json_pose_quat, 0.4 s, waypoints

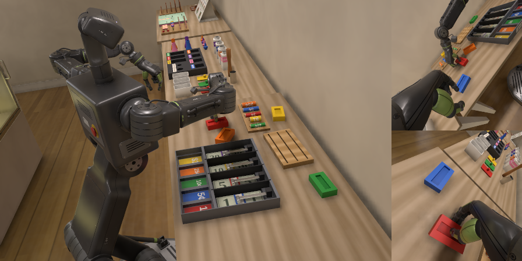R 520 107 28, -11 -25 -96, 41 87 -27, 12, tips 16 34 124, 24 62 126, 6 62 125, -9 40 61, -21 40 55. L 354 338 182, 0 -1 -100, -63 78 0, 14, tips 15 -26 124, 16 -68 125, 6 -43 74, -10 -41 66, -21 -39 60. Base. Camera -297 -1013 847, 45 72 -53, 80 -59 -12
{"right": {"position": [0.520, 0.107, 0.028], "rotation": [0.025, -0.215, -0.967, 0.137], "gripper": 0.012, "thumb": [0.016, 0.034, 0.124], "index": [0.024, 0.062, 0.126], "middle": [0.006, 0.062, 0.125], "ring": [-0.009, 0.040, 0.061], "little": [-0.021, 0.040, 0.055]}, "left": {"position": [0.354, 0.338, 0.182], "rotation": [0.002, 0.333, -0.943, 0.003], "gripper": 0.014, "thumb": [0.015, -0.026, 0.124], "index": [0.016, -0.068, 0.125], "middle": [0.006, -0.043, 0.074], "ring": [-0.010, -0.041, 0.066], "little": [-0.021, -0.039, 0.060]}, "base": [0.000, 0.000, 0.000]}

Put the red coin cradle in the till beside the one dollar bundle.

{"right": {"position": [0.520, 0.106, 0.048], "rotation": [0.025, -0.216, -0.967, 0.136], "gripper": 0.001, "thumb": [0.018, 0.061, 0.113], "index": [0.022, 0.049, 0.121], "middle": [0.005, 0.051, 0.120], "ring": [-0.009, 0.041, 0.058], "little": [-0.021, 0.040, 0.053]}, "left": {"position": [0.355, 0.339, 0.182], "gripper": 0.015, "index": [0.015, -0.067, 0.125], "middle": [0.006, -0.044, 0.074]}}
